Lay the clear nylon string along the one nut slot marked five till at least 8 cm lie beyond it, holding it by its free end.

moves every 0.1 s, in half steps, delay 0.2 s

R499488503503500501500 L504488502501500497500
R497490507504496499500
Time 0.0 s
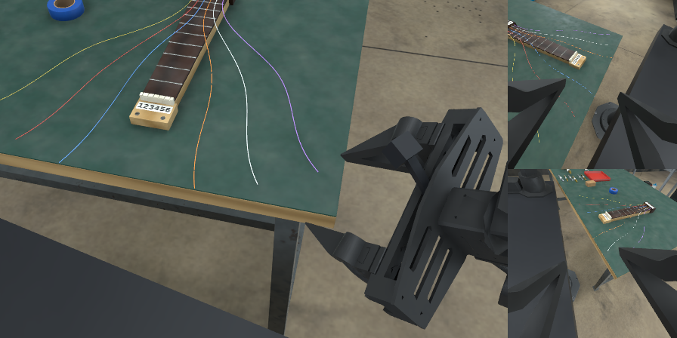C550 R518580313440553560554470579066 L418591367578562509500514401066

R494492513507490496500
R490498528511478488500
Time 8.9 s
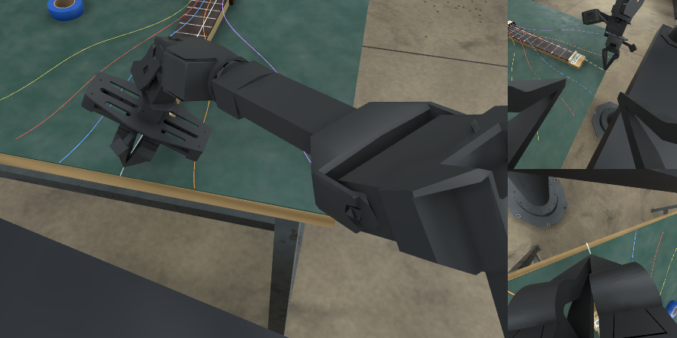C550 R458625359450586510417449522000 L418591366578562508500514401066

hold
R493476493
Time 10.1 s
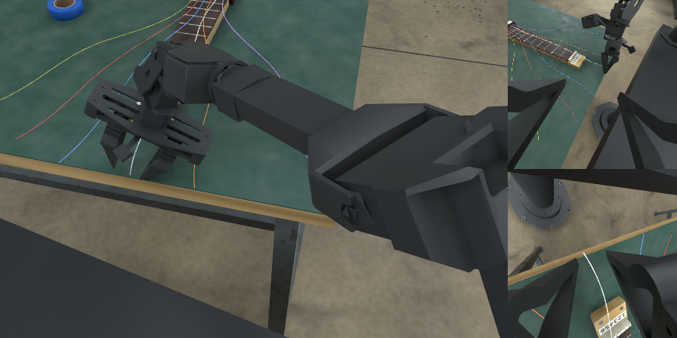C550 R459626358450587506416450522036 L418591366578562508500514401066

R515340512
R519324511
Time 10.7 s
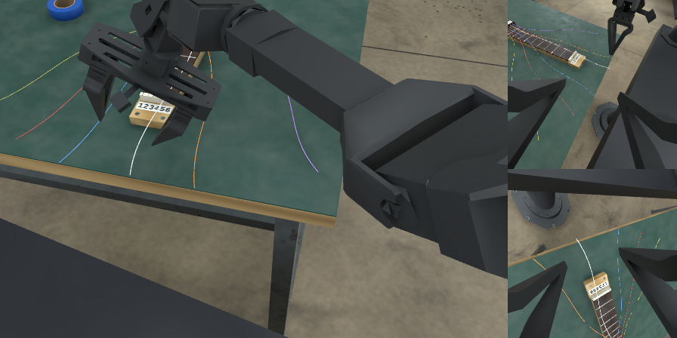C550 R463605357451587506416450522066 L418591366578562508500514401066

R503430505
R502440506
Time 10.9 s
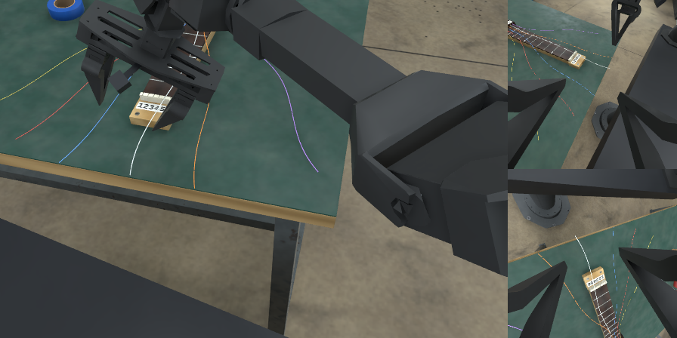C550 R464600357450587506416450522066 L418591366578562508500514401066

hold
hold
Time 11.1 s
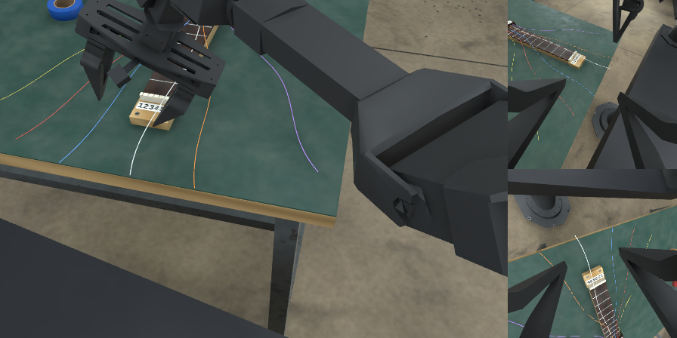C550 R464599357451587506416451522066 L418591366578562508500514401066

hold
hold
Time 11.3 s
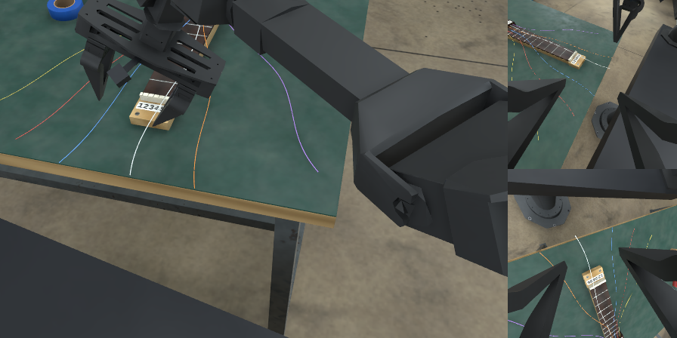C550 R464599357451587506416451522066 L418591366578562508500514401066

hold
hold
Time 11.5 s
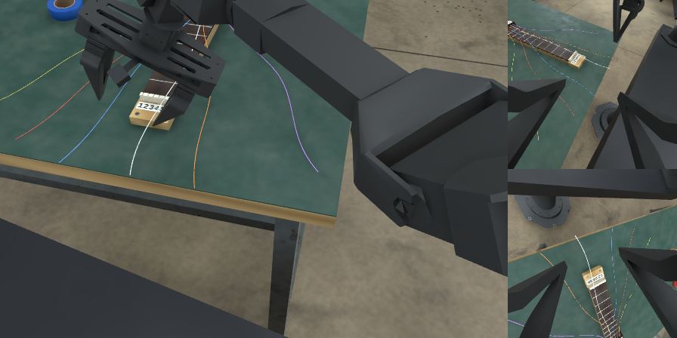C550 R464599357451587506416451522066 L418591366578562508500514401066

hold
hold
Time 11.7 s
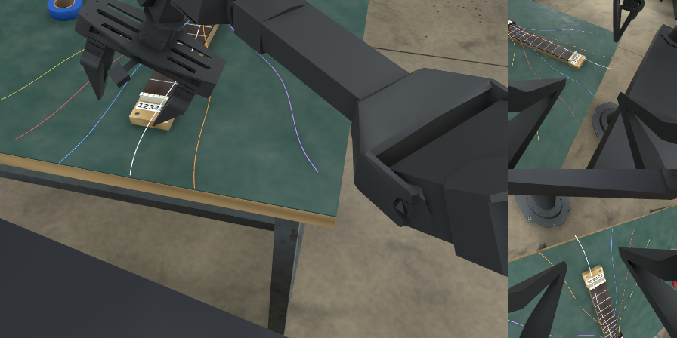C550 R464599357451587506416451522066 L418591366578562508500514401066

hold
hold
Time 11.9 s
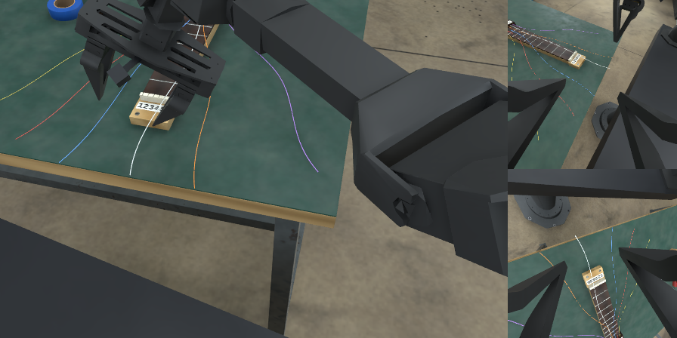C550 R464599357451587506416451522066 L418591366578562508500514401066

done
